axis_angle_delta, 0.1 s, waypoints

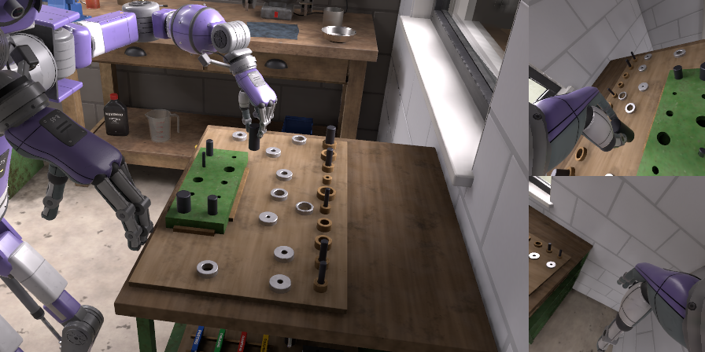R 457 -337 325, 0 0 -100, 100 0 0, 96, tips 15 -12 123, 21 106 124, 4 106 125, -13 107 122. L 490 322 136, 0 1 -100, -84 54 0, 10, tips 15 -29 124, 15 -65 125, 6 -44 63, -10 -42 56. Base. Camera 742 -783 690, -17 84 -51, 97 22 4

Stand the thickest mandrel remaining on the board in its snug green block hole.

right position: 0.0 0.0 0.0; rotation: -0.87 -0.17 0.47 0.1
left position: -4.3 -3.7 -0.5; rotation: -0.05 0.06 -1.00 7.2; gripper: 0.0; thumb: 0.2 -1.9 -0.6; index: 0.3 1.9 -0.7; middle: 0.0 0.0 0.0; ring: 0.0 0.0 0.0
base: 0.0 0.0 0.0
